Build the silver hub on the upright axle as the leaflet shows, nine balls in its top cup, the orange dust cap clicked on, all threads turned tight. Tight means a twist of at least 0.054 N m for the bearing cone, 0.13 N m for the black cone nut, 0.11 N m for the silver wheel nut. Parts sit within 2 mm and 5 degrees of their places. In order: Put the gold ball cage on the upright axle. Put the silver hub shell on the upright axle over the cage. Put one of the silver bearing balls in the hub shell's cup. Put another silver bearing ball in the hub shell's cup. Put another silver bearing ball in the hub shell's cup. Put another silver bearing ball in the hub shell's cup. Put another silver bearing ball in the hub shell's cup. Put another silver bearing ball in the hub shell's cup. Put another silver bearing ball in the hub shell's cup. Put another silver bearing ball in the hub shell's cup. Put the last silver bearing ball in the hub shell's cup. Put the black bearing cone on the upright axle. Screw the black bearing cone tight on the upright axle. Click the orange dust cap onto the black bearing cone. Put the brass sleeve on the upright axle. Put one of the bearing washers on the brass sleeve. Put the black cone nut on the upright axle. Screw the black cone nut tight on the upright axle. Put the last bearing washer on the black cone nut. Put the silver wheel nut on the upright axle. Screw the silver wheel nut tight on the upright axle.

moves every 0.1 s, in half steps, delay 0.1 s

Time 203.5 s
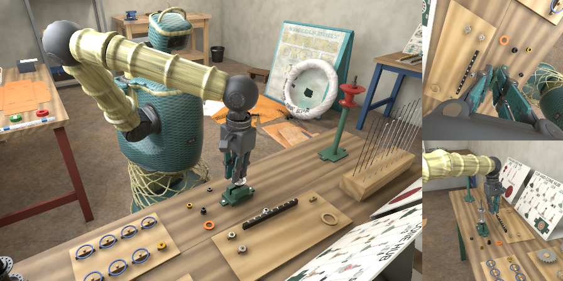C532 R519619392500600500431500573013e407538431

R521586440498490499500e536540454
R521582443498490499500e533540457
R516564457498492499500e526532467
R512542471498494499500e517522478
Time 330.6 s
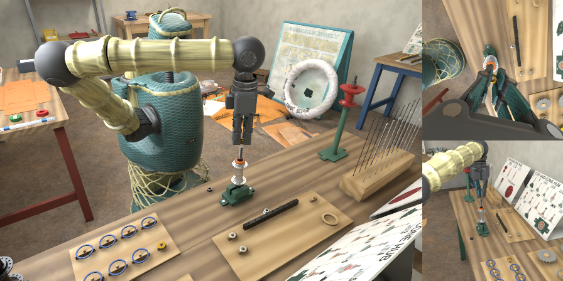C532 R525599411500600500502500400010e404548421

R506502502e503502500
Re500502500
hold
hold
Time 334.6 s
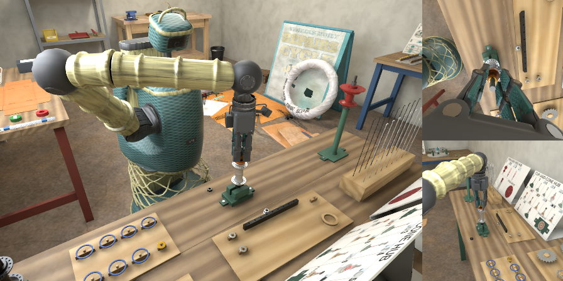C532 R524613412500600500504500400024e403552417

R500486500
R502462501
R499436494500498500500
R494416478500494500500e500490510
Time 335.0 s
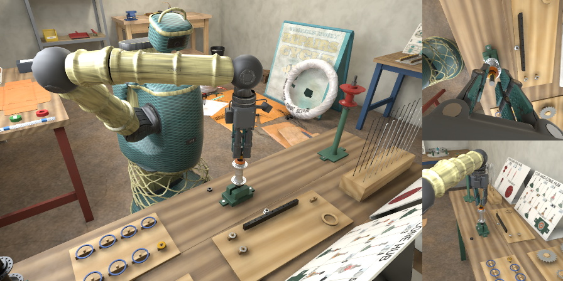C532 R523608412500600500504500400024e402551418

R490440454500488500508
R489494433500480500500
R488546425499476502500
R487576429499478502500e489548459
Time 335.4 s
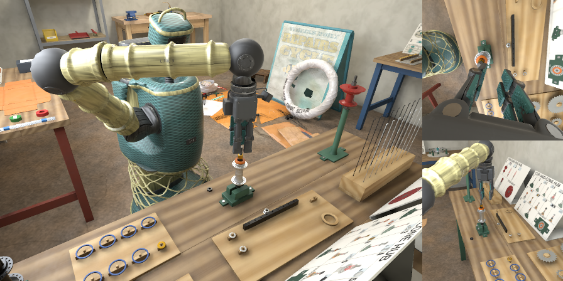C532 R521600401501600501515500401032e402552417

R488586435498480499500
R489588436498480499500
R489590436499478502500
R490588439499478502500e494550465
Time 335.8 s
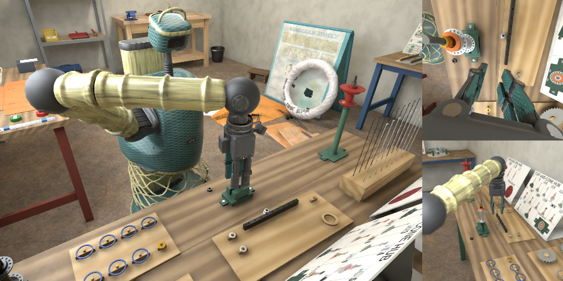C532 R518619386501600501531500405032e400562409

R490586439498480499500e493554464
R487584439498480499500e492550468
R491572450500484500500
R494552465500488500500
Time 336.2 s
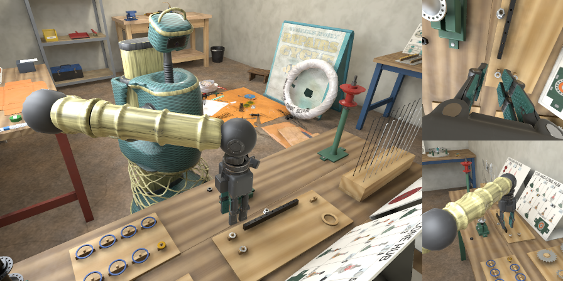C532 R516635375500600501544500410032e398573402

R498528480498492499500
R499508492
hold
hold
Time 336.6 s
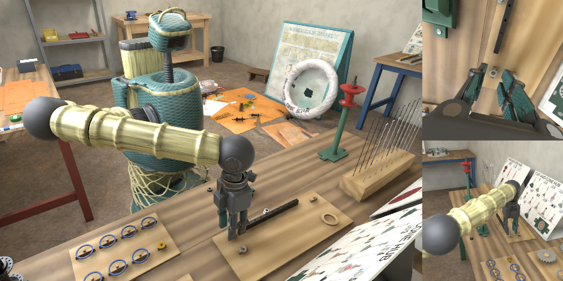C532 R515643369501600501549500413032e398576400

R500500503
hold
hold
hold
R500516500
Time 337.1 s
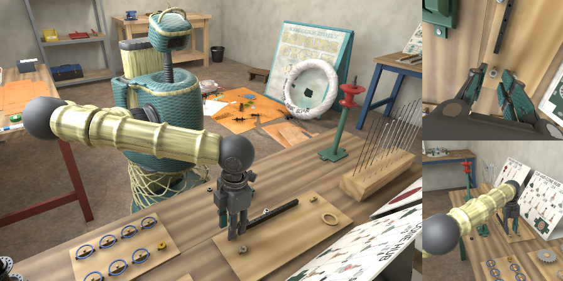C532 R515643370501600500549500413032e398576400

R502530501
R502532501
R502520501
hold
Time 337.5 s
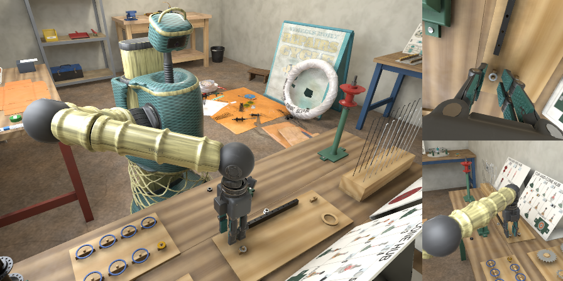C532 R515649370501600500549500413032e399578399

R500502500
R500500500500500500476
hold
hold
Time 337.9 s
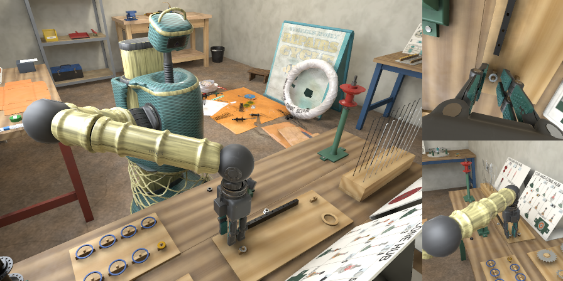C532 R515649369501600500549500413020e399578399

hold
hold
R500498503500500500494
hold
hold
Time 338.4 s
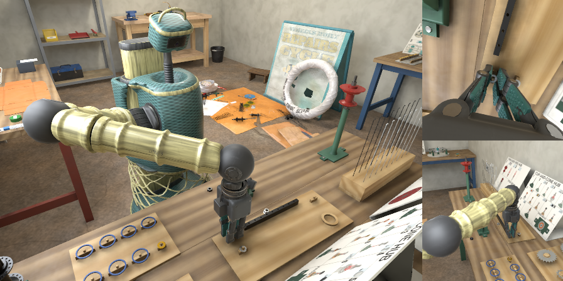C532 R515649370501600501549500413013e399578399

R500500500
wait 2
R502478501e499498502
R501452506e501490506
R504428521499492502500e500478513
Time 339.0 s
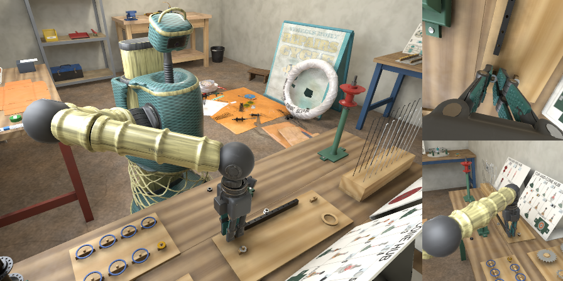C532 R515646370501600501549500413013e398578399

R509416537499484502500e502470517
R512414550499480502500e505466519
R511414557500478500500e504466521
R512416560500476500500e507468521
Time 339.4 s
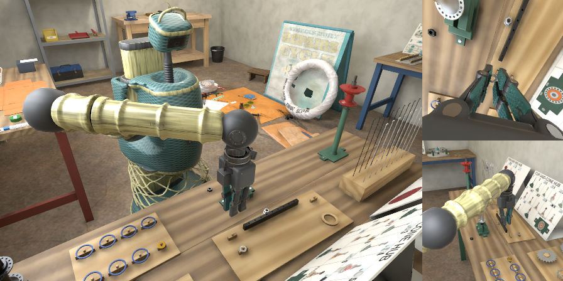C532 R517629378501600500559499419013e399572402

R513416561502476501500e510470520
R513418561502476501500
R515420559502476501500
R514426567500474500500
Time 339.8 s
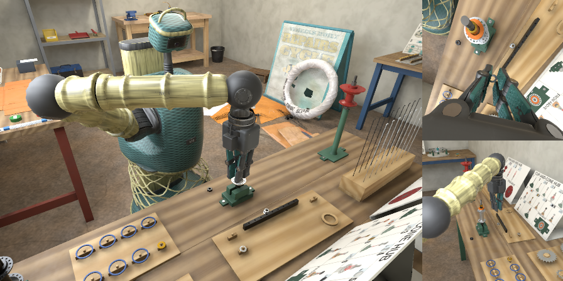C532 R520611391500600500573500431013e400565407

R517440576500474500500e516474518
R519464583500472500500e516482512
R520490582502474501500e517488508
R515506565502480501500e515492504
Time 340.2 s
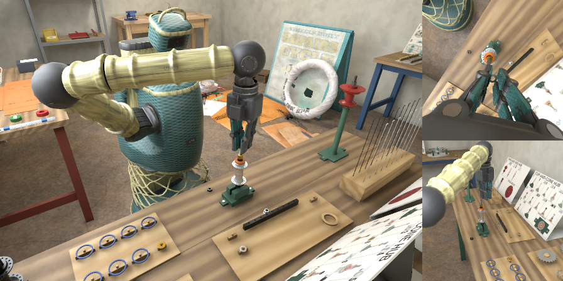C532 R524600407501600500585499447013e403559411

R508510542500488500500e507498501
R502508520
hold
R502500501
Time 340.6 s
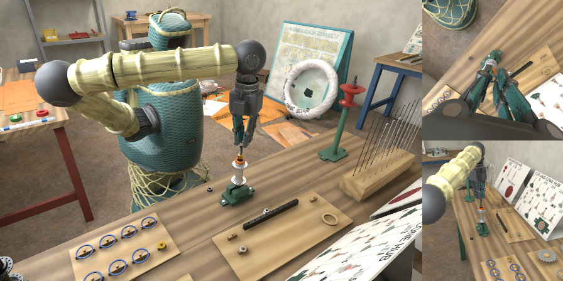C532 R525602415500600500589500454013e405558412

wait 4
R498502499
R496502495
R495502491
R495502491
